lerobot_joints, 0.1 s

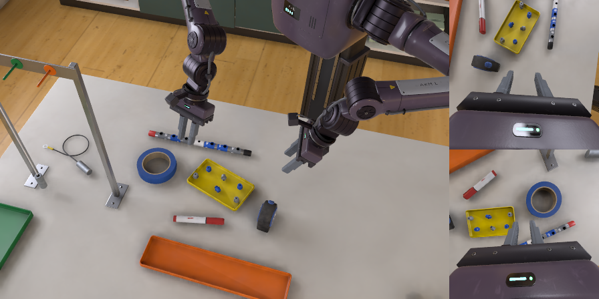R joints 113 9 -119 89 -57 4 158, 569 8 120, 34 7 -94, 22 -98 0, 24. L joints 121 87 -124 129 -59 5 80, 420 248 120, 29 -38 -88, -80 -60 0, 46. Torso joints 729. Base. Camera 1029 683 1086, -41 -47 -78, -75 67 0
{"right_j1.pos": 113.0, "right_j2.pos": 9.2, "right_j3.pos": -119.2, "right_j4.pos": 88.7, "right_j5.pos": -57.0, "right_j6.pos": 4.2, "right_j7.pos": 158.1, "right_grip.pos": 21, "left_j1.pos": 121.0, "left_j2.pos": 86.6, "left_j3.pos": -123.7, "left_j4.pos": 129.0, "left_j5.pos": -58.7, "left_j6.pos": 4.8, "left_j7.pos": 79.7, "left_grip.pos": 41, "t1.pos": 729.3, "forward.pos": 0.0, "left.pos": 0.0, "turn_left.pos": 0.0}

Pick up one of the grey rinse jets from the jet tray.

{"right_j1.pos": 105.1, "right_j2.pos": 6.6, "right_j3.pos": -115.8, "right_j4.pos": 84.3, "right_j5.pos": -56.8, "right_j6.pos": -4.5, "right_j7.pos": 154.4, "right_grip.pos": 21, "left_j1.pos": 120.0, "left_j2.pos": 89.2, "left_j3.pos": -124.6, "left_j4.pos": 128.8, "left_j5.pos": -57.3, "left_j6.pos": 6.0, "left_j7.pos": 74.0, "left_grip.pos": 41, "t1.pos": 730.3, "forward.pos": 0.1, "left.pos": 0.0, "turn_left.pos": 0.0}
